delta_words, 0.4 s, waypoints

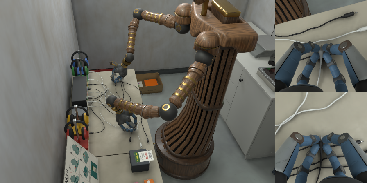R -202 1352 1825, -50 87 4, 67 35 66, 18, tips 0 -19 178, 17 0 177, 1 18 178, -18 -1 178. L -24 1351 1231, 49 87 -6, 53 -35 -77, 17, tips 0 19 177, 17 0 177, 1 -18 178, -19 1 178. Base. Camera 1381, 0 63 77, 100 -1 0

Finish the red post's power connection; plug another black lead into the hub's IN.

R right 5 up 6 near 1 tipleft 3 open 16t500492502i509500503m498508501r491501501 L left 5 up 4 tipright 3 open 17t500508501i510500502m499491501r492499501 B500500500
